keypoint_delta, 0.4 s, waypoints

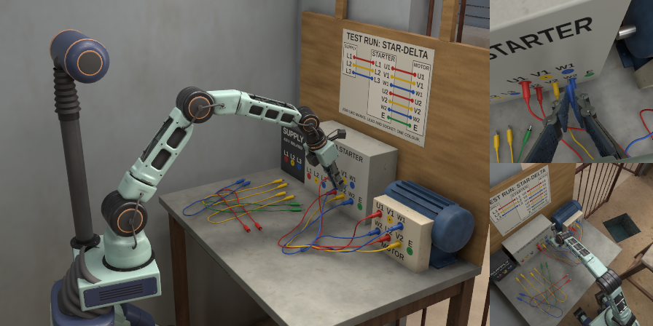R 295 810 1765, 42 87 25, 50 1 -87, 12. Base. Camera 949, 0 38 92, 100 1 0

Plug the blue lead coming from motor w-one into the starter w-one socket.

R517502506509499490496499511 B500501500
